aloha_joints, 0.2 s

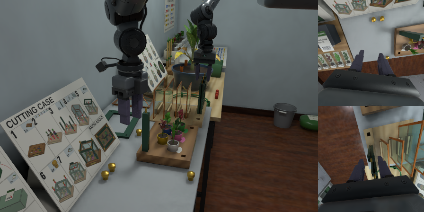R joints 78 65 -124 127 -54 -30 -125, 259 -303 205, 0 0 -100, 100 -2 0, 40. L joints 91 50 -123 109 -59 -9 -55, 411 287 248, 0 0 -100, -35 -94 0, 42. Torso joints 657. Base. Camera 182 961 571, 20 -90 -38, -97 -23 3
[1.597, 0.877, -2.152, 1.896, -1.030, -0.153, -0.957, 0.45, 1.360, 1.139, -2.166, 2.218, -0.942, -0.518, -2.188, 0.43, 0.657, 0.000, 0.000, 0.000]

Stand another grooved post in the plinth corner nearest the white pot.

[1.597, 0.877, -2.152, 1.896, -1.030, -0.153, -0.957, 0.45, 1.298, 1.105, -2.173, 2.147, -0.864, -0.532, -2.242, 0.43, 0.657, 0.000, 0.000, 0.000]
